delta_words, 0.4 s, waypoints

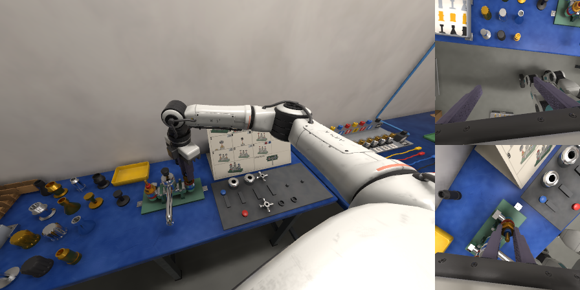R -115 449 356, 0 100 0, 71 0 -70, 27. L -436 260 -48, 0 100 0, 87 0 50, 128. Base. Head -30 40. Camera 571, 0 64 77, 100 0 0

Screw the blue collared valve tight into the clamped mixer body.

R down 6 near 1 close 6 L right 0 E501500
